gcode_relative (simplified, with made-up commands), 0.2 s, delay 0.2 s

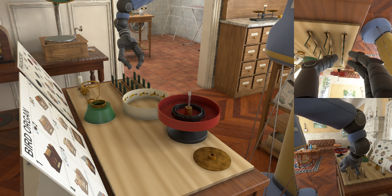R 719 -485 104, -7 68 -73, -99 -11 -1, 28, tips 0 -26 177, 15 25 178, -15 24 178. Camera 1069 731 493, -30 -86 -42, -94 33 0

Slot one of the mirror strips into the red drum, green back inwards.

G91 G1 X-0.2 Y-0.6 Z-3.2 A0.0 B0.0 C0.0 S25.8
M100 (thumb) 0.0 1.7 0.1
M100 (index) 0.0 -2.3 -0.1
M100 (middle) 0.0 -2.2 0.2
